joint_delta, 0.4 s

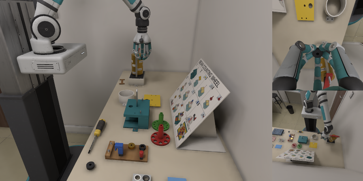R joints -32 25 109 0 46 -94, 491 267 235, 0 0 -100, -58 82 0, 22, tips 0 -19 145, 18 -6 145, 12 15 146, -11 15 145, -19 -6 146. Torso joints 730. Base. Camera 524 -811 525, -6 90 -44, 100 6 -1

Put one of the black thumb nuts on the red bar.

R483504410499586262485t500514492i479504487m486482486r513482487l521508487 B500500500
